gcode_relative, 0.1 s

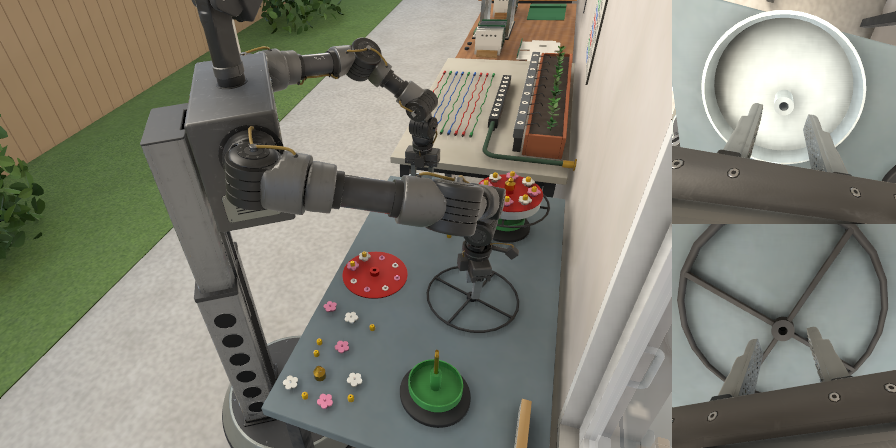R 566 -205 848, 0 0 -100, -14 -99 0, 50. L 590 307 864, 0 0 -100, 84 -54 0, 46. Base. Camera 139 -1029 1805, 8 78 -62, 98 -17 -10

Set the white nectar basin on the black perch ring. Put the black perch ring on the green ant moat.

T1 G91 G1 X0.1 Y0.2 Z-3.1
T2 G91 G1 X0.0 Y0.4 Z-4.4
